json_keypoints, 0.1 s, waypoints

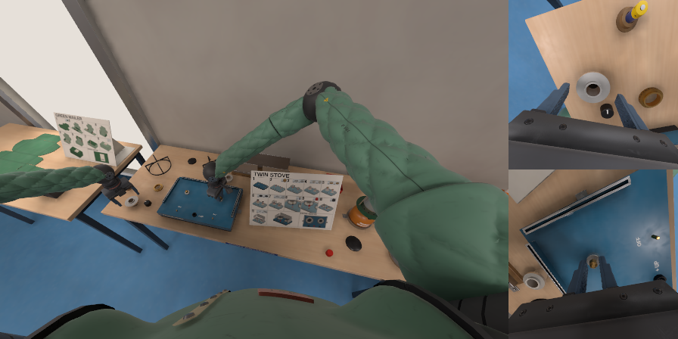R 637 149 80, 0 0 -100, -90 43 0, 22. L 674 647 60, 1 -1 -100, 72 -69 1, 84. Base. Head -4 49. Camera 144 3 862, 65 -5 -76, -7 -100 1
{"right": {"points": [636.9, 148.7, 199.7, 656.4, 139.7, 79.7, 618.6, 157.9, 79.6]}, "left": {"points": [673.0, 648.1, 180.4, 711.2, 611.1, 60.9, 636.3, 683.3, 59.9]}, "base": [0.0, 0.0, 0.000], "head": [-0.068, 0.848]}

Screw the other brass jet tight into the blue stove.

{"right": {"points": [637.3, 148.5, 199.7, 650.7, 142.2, 79.7, 624.6, 154.8, 79.6]}, "left": {"points": [673.1, 647.8, 180.4, 711.3, 610.9, 60.9, 636.4, 683.2, 59.9]}, "head": [-0.064, 0.840]}
